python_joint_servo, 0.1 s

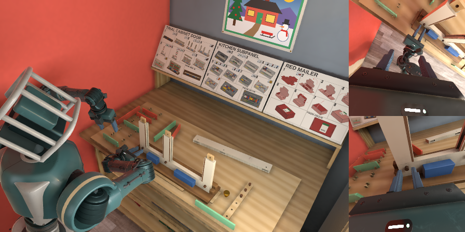R joints 67 -8 -119 73 -5 -83 -61, 543 91 73, 97 2 -23, 2 -100 0, 24. L joints 89 41 -71 123 85 -103 100, 404 137 290, 24 -1 -97, 36 -93 9, 66. Torso joints 430. Base. Camera -204 -743 1154, 62 50 -61, 64 -77 3
right.servo_j([1.168, -0.137, -2.084, 1.269, -0.086, -1.454, -1.058])
right.gripper.move(0.024)
left.servo_j([1.550, 0.724, -1.239, 2.138, 1.484, -1.800, 1.749])
left.gripper.move(0.066)
torso.move(0.430)
base.move(0.000, 0.000, 0.000)

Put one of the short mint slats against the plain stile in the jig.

right.servo_j([1.180, -0.118, -2.076, 1.383, -0.086, -1.547, -1.072])
